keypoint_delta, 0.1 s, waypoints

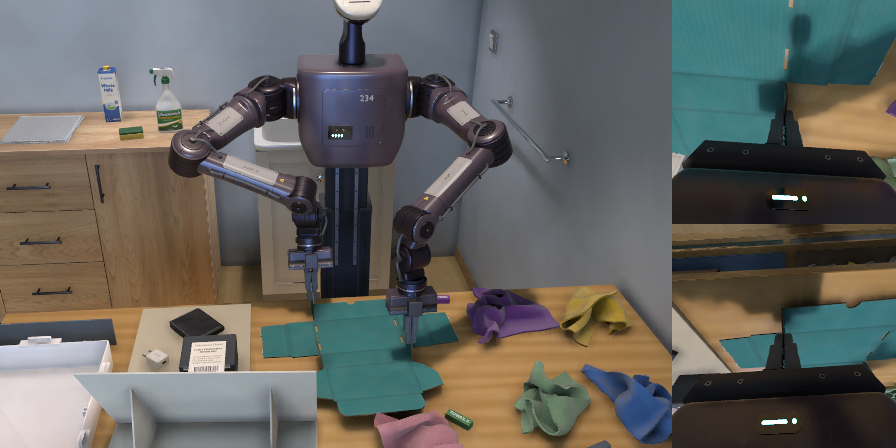R -54 1009 1480, 5 93 -36, 99 0 14, 2. L 183 1008 1307, 2 99 -15, 99 0 14, 2. Base. Camera 1067, 0 48 88, 100 -1 0

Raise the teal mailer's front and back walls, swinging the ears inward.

R504486469486515554495515555 L496503551510484446501484445 B500501500
